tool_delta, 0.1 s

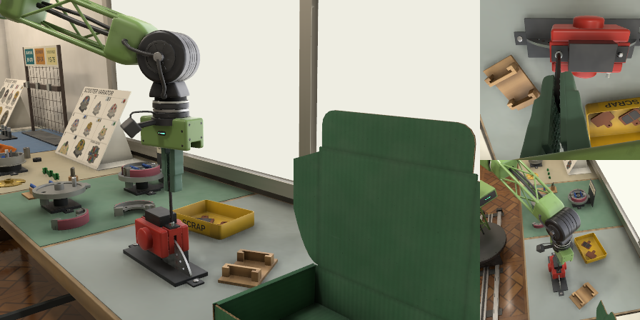R -126 248 864, -2 100 -2, -81 0 59, 4. Base. Camera 395, 0 21 98, 100 2 0

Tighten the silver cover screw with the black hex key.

R501497501499499541496 B500500500
